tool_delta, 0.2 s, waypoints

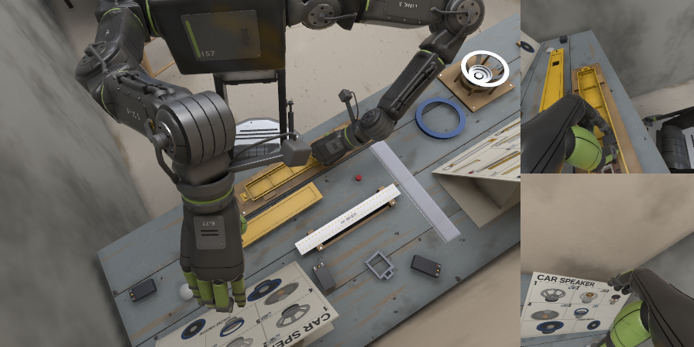R -75 489 65, 0 100 1, 0 1 -100, 96, tips 15 -12 123, 21 106 124, 4 106 125, -13 107 122, -28 104 102. L 83 907 441, -23 90 38, 84 -2 55, 4, tips 15 -34 124, 16 -59 125, 6 -46 62, -10 -43 56, -22 -42 51. Base. Camera 951, -8 93 37, 100 8 0

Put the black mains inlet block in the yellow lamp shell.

R500500500500500500500t500500500 L499499503500500500496t501483494i503517493m500500500r500500500l501501500 B500500500
